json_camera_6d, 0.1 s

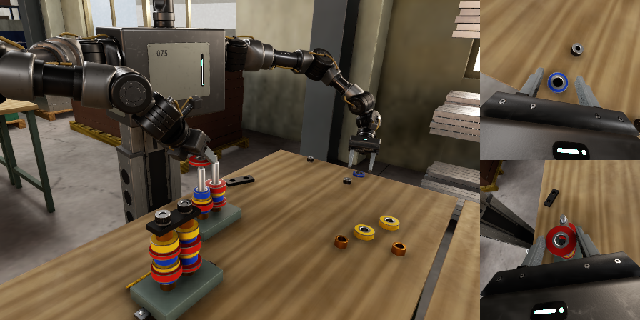R -100 -10 844, 32 37 87, 89 19 -41, 59. L 452 26 1252, -30 87 -38, -92 -16 36, 62. Base. Camera 518, 2 -93 -37
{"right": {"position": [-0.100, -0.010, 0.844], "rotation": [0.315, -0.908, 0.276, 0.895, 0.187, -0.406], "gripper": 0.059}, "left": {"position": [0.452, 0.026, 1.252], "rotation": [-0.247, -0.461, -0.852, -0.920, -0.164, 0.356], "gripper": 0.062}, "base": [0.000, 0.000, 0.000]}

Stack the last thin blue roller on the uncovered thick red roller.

{"right": {"position": [-0.101, 0.006, 0.851], "rotation": [0.315, -0.908, 0.276, 0.894, 0.187, -0.406], "gripper": 0.049}, "left": {"position": [0.451, 0.038, 1.257], "rotation": [-0.246, -0.460, -0.853, -0.921, -0.164, 0.354], "gripper": 0.062}, "base": [0.000, 0.000, 0.000]}
